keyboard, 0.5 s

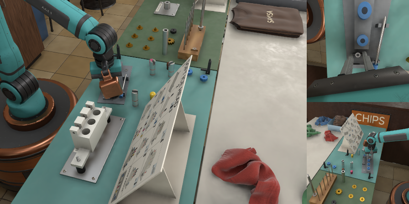R -171 746 830, 0 100 0, 99 0 17, 28. Camera 1572, 0 70 71, 100 0 0

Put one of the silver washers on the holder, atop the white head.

> f1
